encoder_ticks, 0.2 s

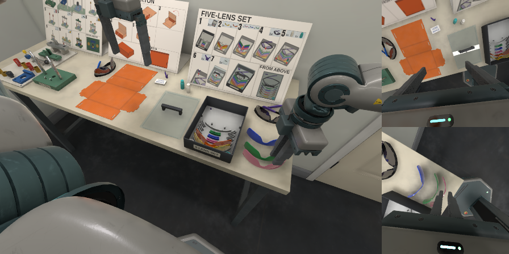R joints 97 22 -95 120 -86 84 -21, 467 -28 74, 0 0 -100, -87 -49 0, 16. L joints 137 73 -122 107 106 -99 32, 487 496 220, 0 0 -100, 0 -100 0, 128. Torso joints 583. Base. Camera 120 42 523, 54 33 -77, 52 -85 0
3153,2294,962,3415,1070,3005,1806,16,3606,2880,664,3267,3253,917,2409,128,583,0,0,2048

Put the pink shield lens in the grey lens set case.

3137,2292,937,3414,1042,2985,1808,16,3606,2880,664,3267,3253,917,2408,128,583,0,0,2048
